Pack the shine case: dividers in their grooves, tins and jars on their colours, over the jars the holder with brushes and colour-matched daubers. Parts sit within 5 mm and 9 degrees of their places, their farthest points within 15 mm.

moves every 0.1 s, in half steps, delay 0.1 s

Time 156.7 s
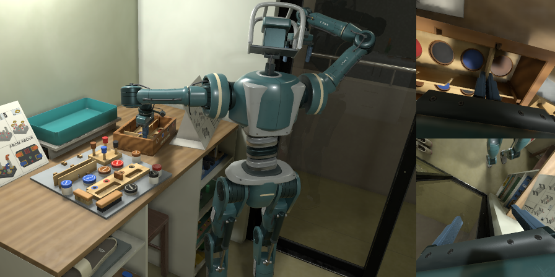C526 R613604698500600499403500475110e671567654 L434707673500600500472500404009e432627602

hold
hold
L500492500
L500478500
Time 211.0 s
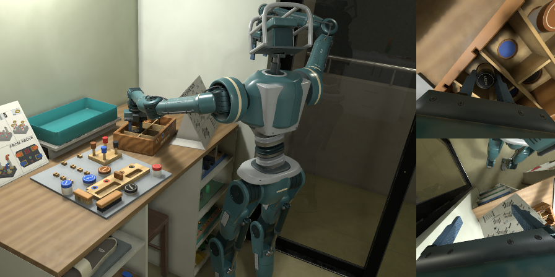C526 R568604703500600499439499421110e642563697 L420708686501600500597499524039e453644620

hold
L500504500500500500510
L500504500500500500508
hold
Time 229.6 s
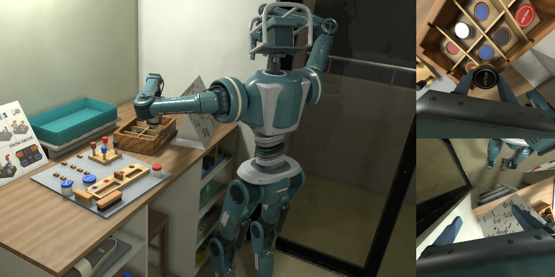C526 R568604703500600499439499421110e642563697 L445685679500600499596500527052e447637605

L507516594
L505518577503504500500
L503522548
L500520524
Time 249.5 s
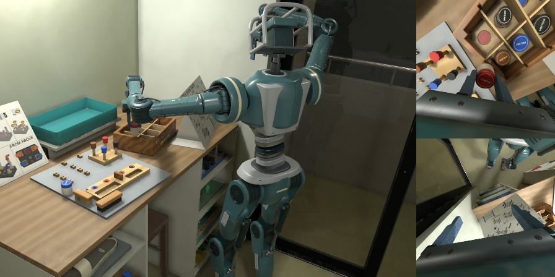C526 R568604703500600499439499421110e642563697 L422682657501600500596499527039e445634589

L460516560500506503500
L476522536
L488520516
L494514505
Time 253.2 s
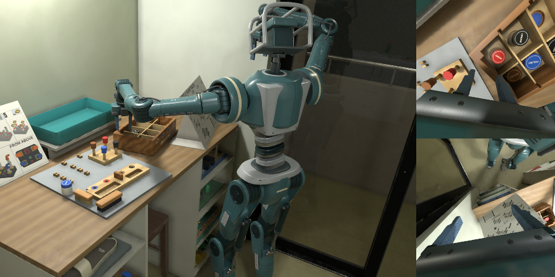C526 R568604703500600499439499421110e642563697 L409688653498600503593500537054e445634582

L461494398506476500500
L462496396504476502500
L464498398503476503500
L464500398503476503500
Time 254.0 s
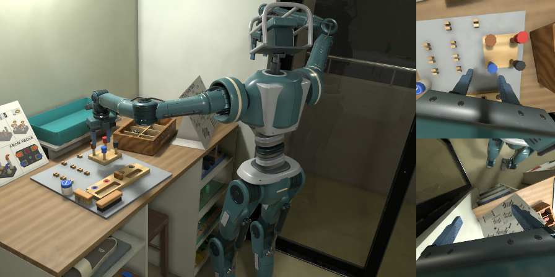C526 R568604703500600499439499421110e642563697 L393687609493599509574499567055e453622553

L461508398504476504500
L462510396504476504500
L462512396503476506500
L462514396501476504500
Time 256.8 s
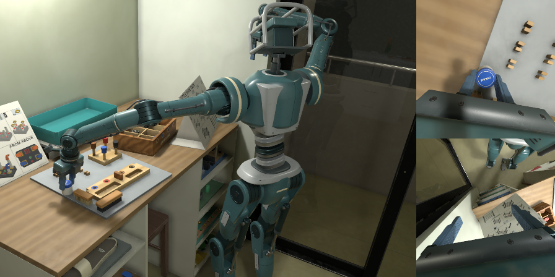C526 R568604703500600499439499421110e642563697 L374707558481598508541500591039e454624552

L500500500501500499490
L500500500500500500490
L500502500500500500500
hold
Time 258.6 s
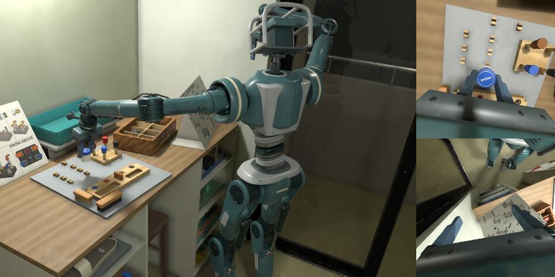C526 R568604703500600499439499421110e642563697 L387686595484598512561500580039e457617547

L535476604500518500500
L535478604501518501500
L536480605503520500500
L536484605501520499500
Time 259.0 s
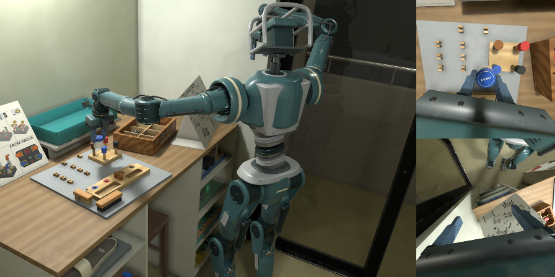C526 R568604703500600499439499421110e642563697 L395681617485598515571500570039e453622553

L536484605500518500500
L536486605500518500500
L535486604500518500500e477524564
L535490604500518500500
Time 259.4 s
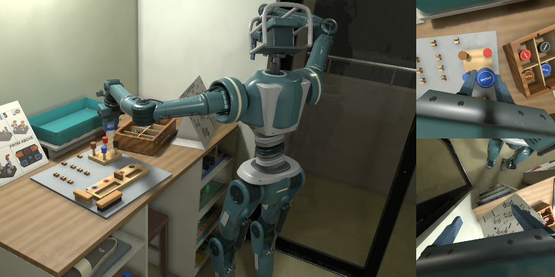C526 R568604703500600499439499421110e642563697 L402678639488598517580500560039e448628566

L536490605500518500500
L537492607500520500500
L536494605501520501500
L535498604501518501500
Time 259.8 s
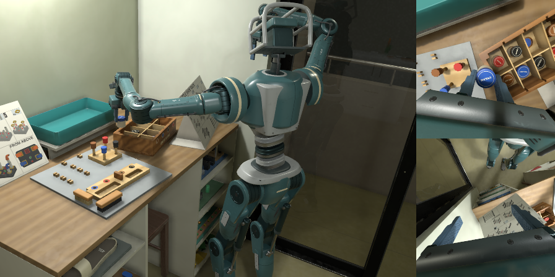C526 R568604703500600499439499421110e642563697 L410676662490598518588500548039e445633583

L535500604500518500500
L536502605500518500500
L536506605501518501500
L536514602503518500500
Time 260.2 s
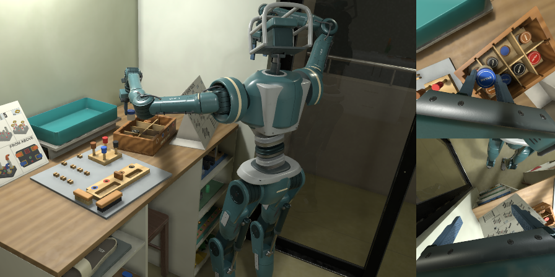C526 R568604703500600499439499421110e642563697 L418677684492598519593500536039e446635603

L535520598501518499500
L529528582500514500500
L521534562501512501500
L511532536
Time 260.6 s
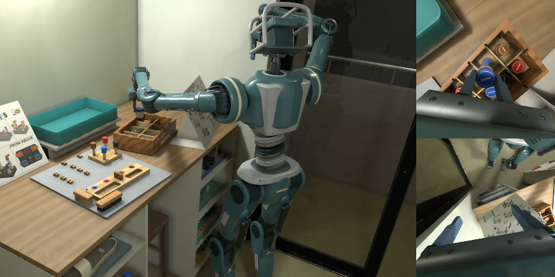C526 R568604703500600499439499421110e642563697 L424683702495598520597500525039e451637620

L506526516500502500500
L501514504
hold
hold
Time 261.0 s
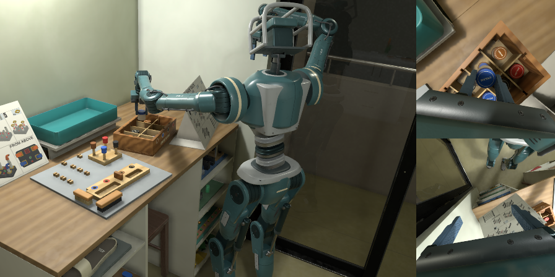C526 R568604703500600499439499421110e642563697 L425686704495598520597500524039e452638622

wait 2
L501510499
L500524497
L500542497
L500556497
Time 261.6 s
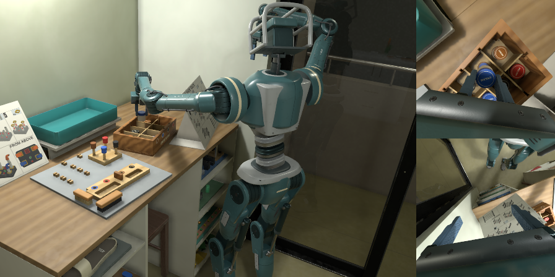C526 R568604703500600499439499421110e642563697 L425690704495598520597500524039e453640622

L501560499
L500554500
L500540500
L500530500
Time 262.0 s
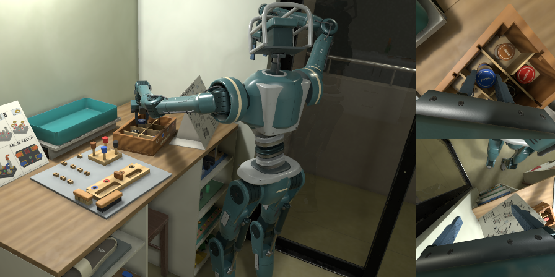C526 R568604703500600499439499421110e642563697 L425702703495598520597500524039e454645622

L500522500
L501518501
L500516500
L500512500
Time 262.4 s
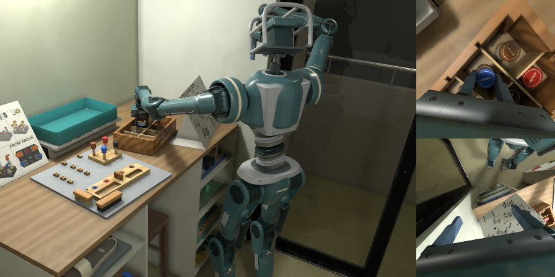C526 R568604703500600499439499421110e642563697 L425706704495598520597500524039e455646623

L500508500
hold
hold
hold
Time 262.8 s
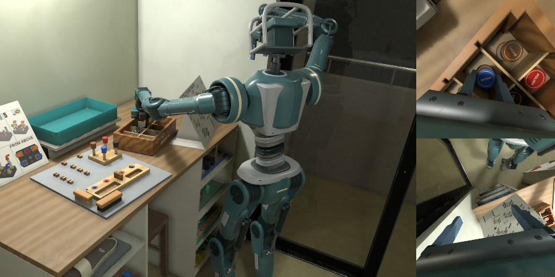C526 R568604703500600499439499421110e642563697 L425708704495598520597500524039e455646623

L500502500500502500510
L500502500500502500508
hold
hold
L500490500
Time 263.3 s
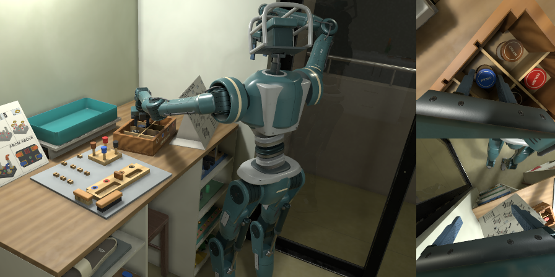C526 R568604703500600499439499421110e642563697 L425708704495598520597500524047e456647623

L500476500
L500460494500498500500
L499444482500496500500
L498442456499492499500
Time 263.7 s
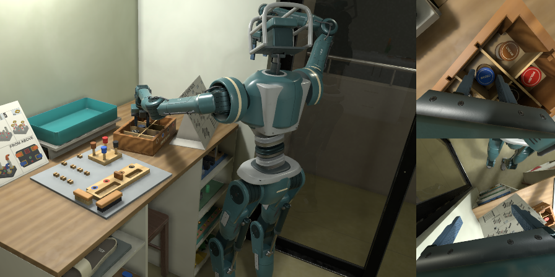C526 R568604703500600499439499421110e642563697 L425702703495598520597500524047e453644620

L495452423496486498500
L495470396494482497500
L494478386494480497500
L494484384494478497487
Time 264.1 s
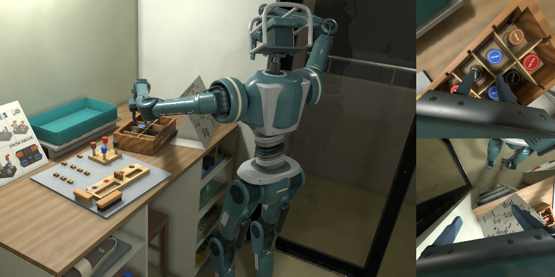C526 R568604703500600499439499421110e642563697 L424693685494598517594500535047e447641601

L497488384494478497500
L497492384494480497500
L496494382494480497500
L496496382495478494500
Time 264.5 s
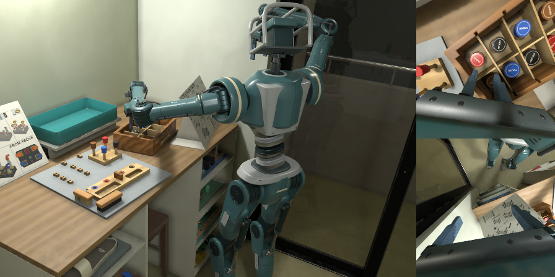C526 R568604703500600499439499421110e642563697 L423690661493599512587500548034e446636578

L496498382495478494500
L496498382493480495500
L494498384494480497500
L495500385496478496500
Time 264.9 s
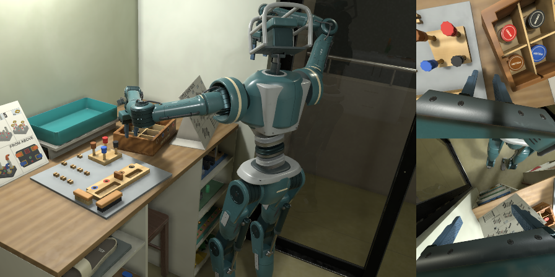C526 R568604703500600499439499421110e642563697 L422689636494600508579500562034e451626559

L497504384495478494500
L497506384495480494500
L497506384496480496500
L497508384496480496500e546452447
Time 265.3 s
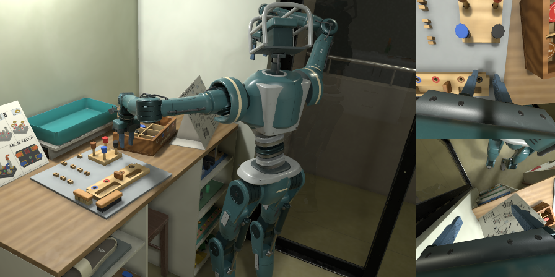C526 R568604703500600499439499421110e642563697 L421690611496600504568500573034e460613544

L497514387496480496500
L495518396496480496500
L496524409496484496500
L497524435497488497500
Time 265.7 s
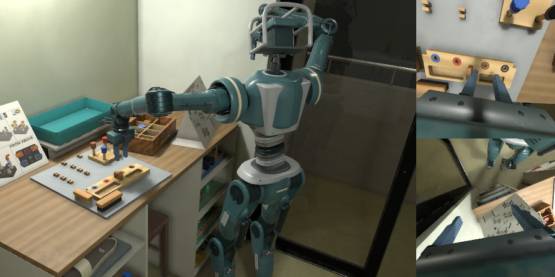C526 R568604703500600499439499421110e642563697 L420693588499600501556500583034e468606537

L500522462
L501518483499498499500
hold
hold
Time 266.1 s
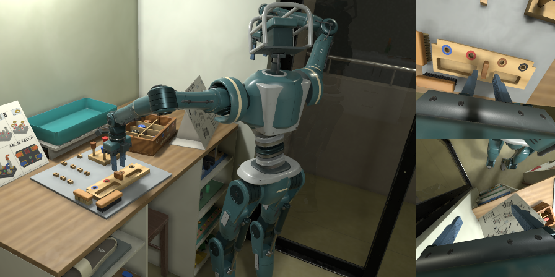C526 R568604703500600499439499421110e642563697 L420698580500600500553500585034e468605537

hold
hold
Le503510494
Le506526486
Le508530485
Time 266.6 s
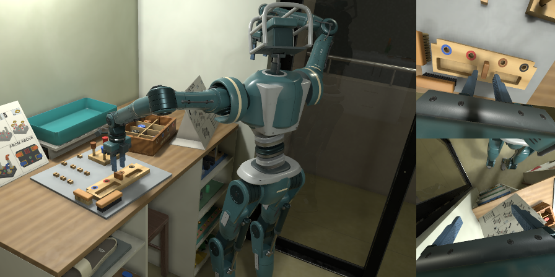C526 R568604703500600499439499421110e642563697 L420698581500600500553500585034e469608535

Le506526489
Le508530488
Le509530486
Le506524492
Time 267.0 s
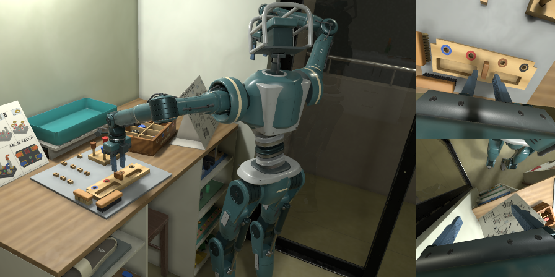C526 R568603703500600499439499421110e642562697 L420698581500600500553500585034e470614533

L499500499e508528490
Le509534489
L499498501e506532492
Le505526493
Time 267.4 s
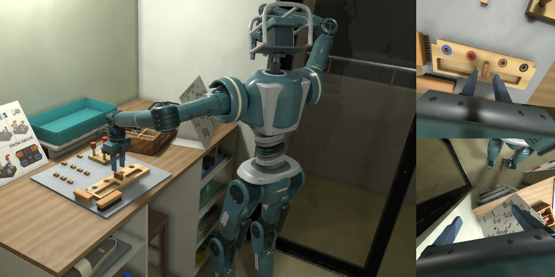C526 R568604703500600499439499421110e642563697 L420697580500600500553500585034e472620531

hold
hold
hold
hold
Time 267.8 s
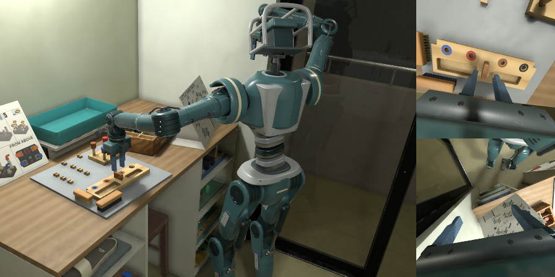C526 R568604703500600499439499421110e642563697 L420697580501600500553500585034e472622531

L500512500
L500524497
Re500498500 L500536497e496506504
L500540500
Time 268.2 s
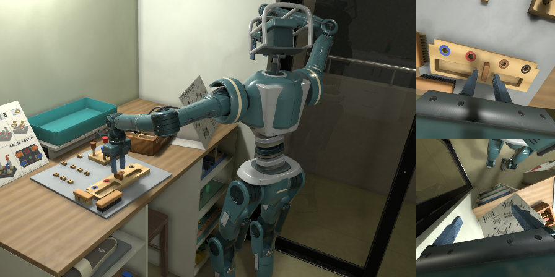C526 R568604703500600499439499421110e642563697 L420702580501600500553500585034e471622531

L500534500
L501524499
L500512500
hold
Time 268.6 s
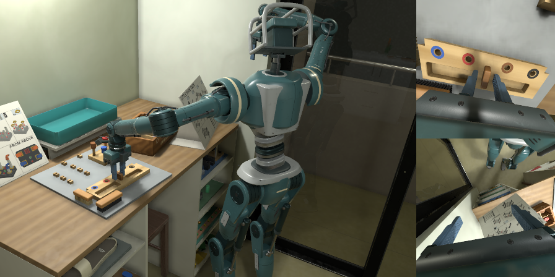C526 R568604703500600499439499421110e642563697 L420707580500600500553500585034e470623533

hold
L501500501500500500466
hold
L500502500
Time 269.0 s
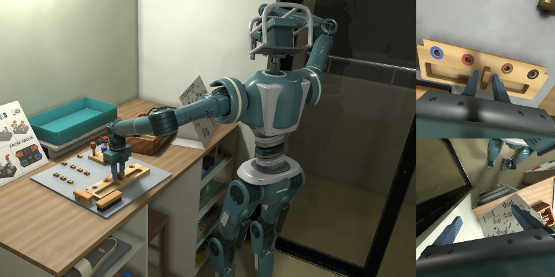C526 R568604703500600499439499421110e642563697 L420707580500600500553500585021e470623533

hold
hold
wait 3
L500488500
L500472503
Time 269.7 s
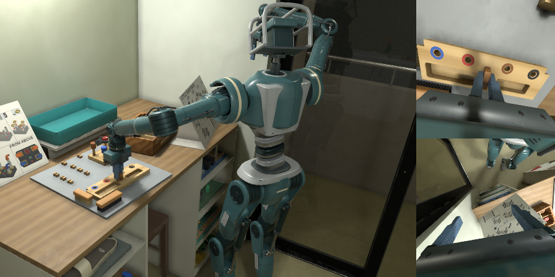C526 R568604703500600499439499421110e642563697 L420707580500600500553500585013e470623532

L501448518
L501432537500498500500
L501434564499494501500
L500444586500492500500
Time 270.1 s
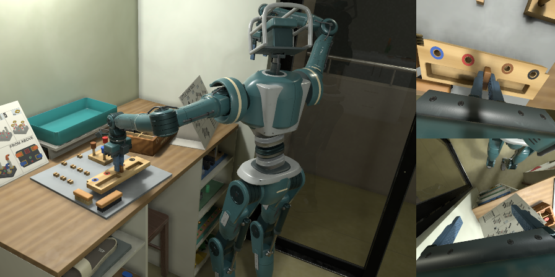C526 R568604703500600499439499421110e642563697 L420696585500600500552500585013e469622533

L501456599500494500500
L501464602501494501500
L504472605501494501500
L504476605500492500500
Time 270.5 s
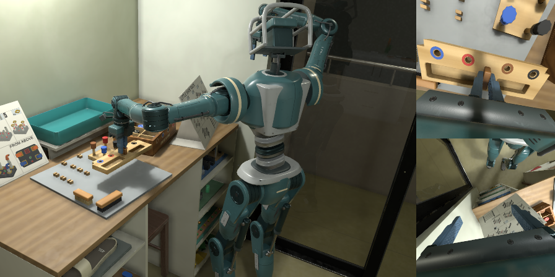C526 R568604703500600499439499421110e642563697 L421687606500600500548500588013e459622545

L502478606500492500500
L502482606500492500500
Re500498500 L502484606500492500500e462490586
L503486608503494500500
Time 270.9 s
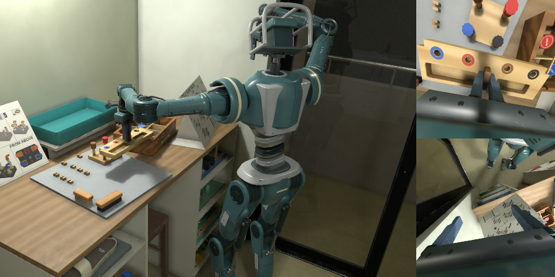C526 R568604703500600499439499421110e642563697 L421683629500600499542501591013e449622563

L502486609501494501500
L505492606500492500500
L503494608500492500500
L501496608501492501500
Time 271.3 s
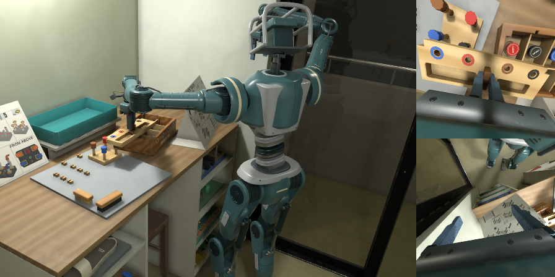C526 R568604703500600499439499421110e642563697 L422681652501600499537500593013e444620584

L501498608501494501500
L503500608501494501500
L505506606501492501500
L502510603501492501500
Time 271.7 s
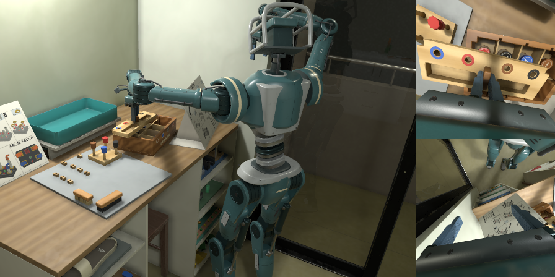C526 R568604703500600499439499421110e642563697 L423681675500600500532500595013e446621607

L502514588500494500500
L501518569500496500500
L498520542
L498518521501498501500
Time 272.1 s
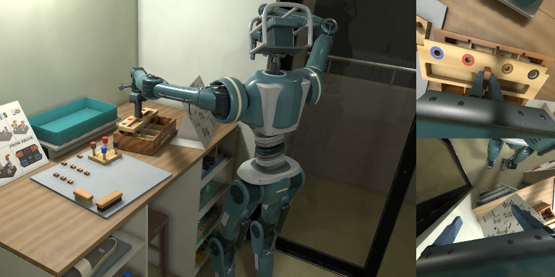C526 R568604703500600499439499421110e642563697 L423684693501600499528500596013e452624625

L498512507
hold
hold
hold
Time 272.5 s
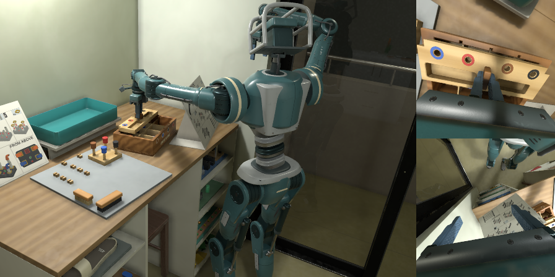C526 R568604703500600499439499421110e642563697 L423687695500600500527500596013e452625626

hold
hold
L500498497
hold
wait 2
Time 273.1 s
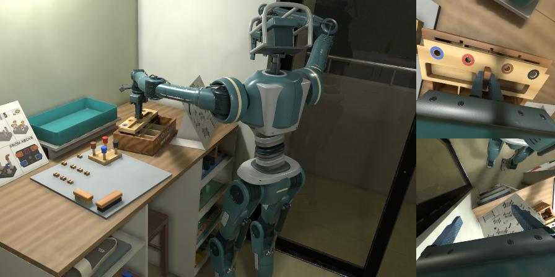C526 R568604703500600499439499421110e642563697 L423687694500600500527500596013e452625625

L500502503
L500508506501502499500
L501512504
L501512501
L500508500
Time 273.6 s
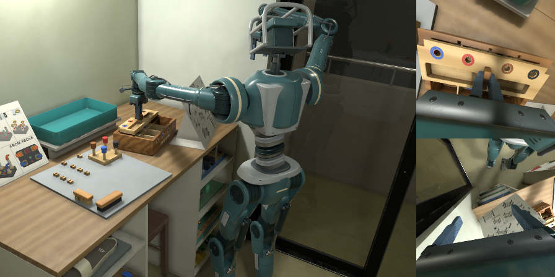C526 R568604703500600499439499421110e642563697 L423688695501600501528499596013e453626626

L497506500
L497506500
L499510501
L500514500
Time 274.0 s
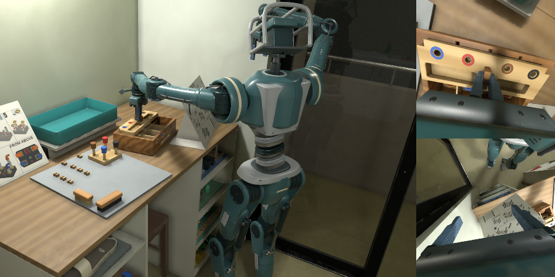C526 R568604703500600499439499421110e642563697 L423690695501600501528499596013e453627627

L501518499
L501516499
L500512500
hold
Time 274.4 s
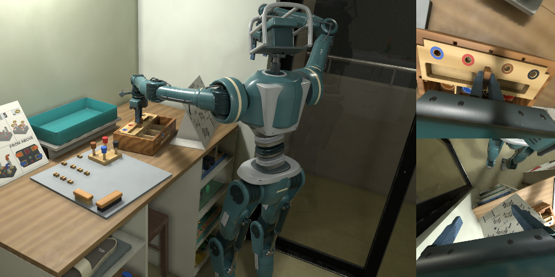C526 R568604703500600499439499421110e642563697 L423694695501600500528499596013e453628627

hold
hold
L500502500500500500512
hold
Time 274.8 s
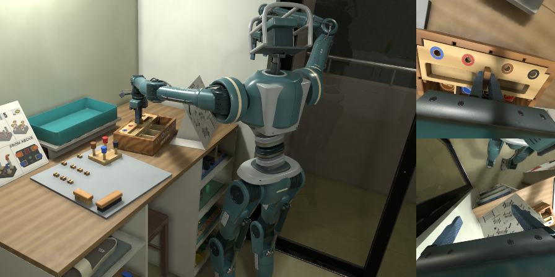C526 R568604703500600499439499421110e642563697 L423694695501600500528500596013e453628627

hold
hold
L500492500
L500478500
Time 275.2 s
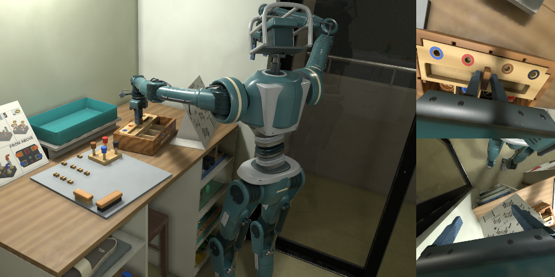C526 R568604703500600499439499421110e642563697 L423694695501600500528500596025e453628627

L499460496
L499444490
L493444469e479462459
L487460436500502503500e468470426
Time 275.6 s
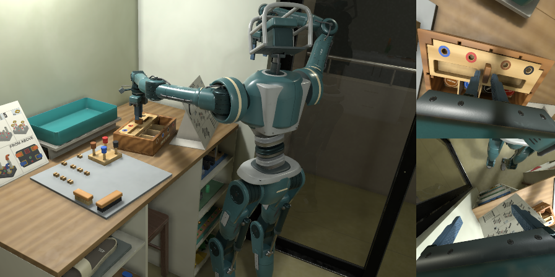C526 R568604703500600499439499421110e642563697 L422685694501600501528499596025e451623623

L483478407500504503521e465480396
L479488394501506504500e468492388
L478492390501506504500e478496387
L480498389500506503500e490498385
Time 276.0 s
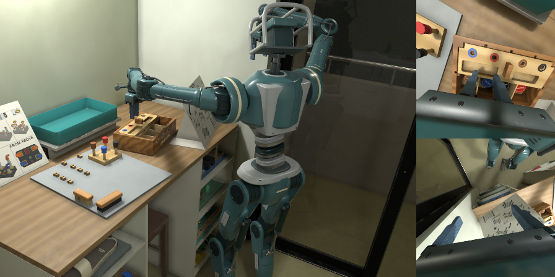C526 R568603703500600499439499421110e642563697 L418680674497600501531500595042e444620599

L481502390500506503500
L480502391503506503500
L478502390503506503500
L478504390501506504500
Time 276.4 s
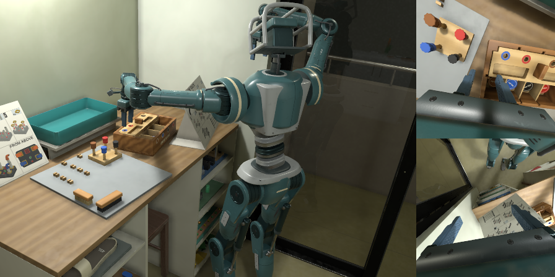C526 R568604703500600499439499421110e642563697 L414681650495600503535499594046e445620576

L480506391500506503500
L480506391500506503500
L478508390501506504500
L478510390501506504500
